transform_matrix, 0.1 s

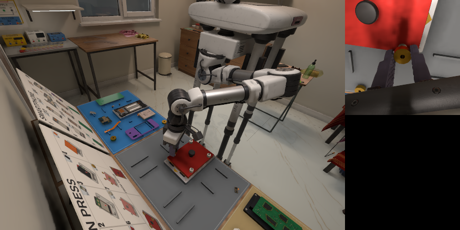R 629 163 63, 0 0 -100, 92 38 0, 25. Base. Camera 940 442 556, -57 -55 -61, -73 68 7
matrix: -0.382 0.924 -0.003 0.629 0.924 0.382 0.003 0.163 0.004 -0.002 -1.000 0.063; gripper: 0.025
base: 0.000 0.000 0.000

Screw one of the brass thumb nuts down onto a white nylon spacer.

matrix: 0.094 0.996 -0.003 0.629 0.996 -0.094 0.002 0.163 0.001 -0.003 -1.000 0.062; gripper: 0.019
